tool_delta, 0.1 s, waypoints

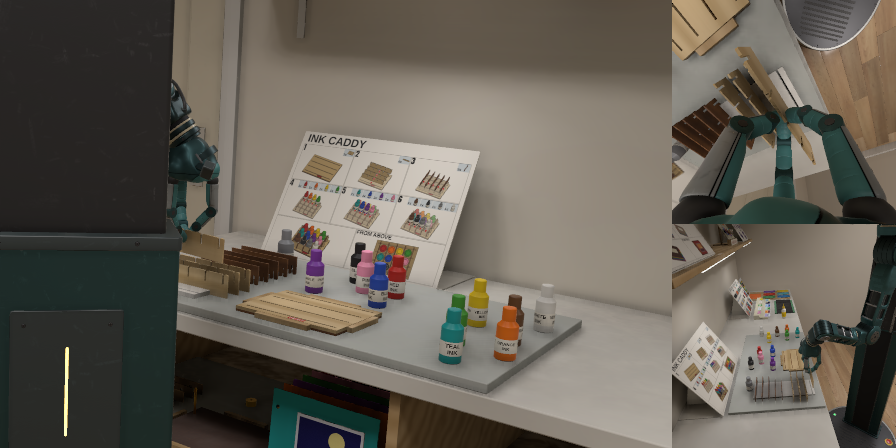R -231 287 1442, 0 100 1, -100 0 4, 0, tips 0 -5 152, 9 5 151, -5 3 151. Base. Camera 405, 1 17 98, 100 -7 0

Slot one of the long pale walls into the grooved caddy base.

R506438477500501501543t500531476i464479465m534480464 B500500500
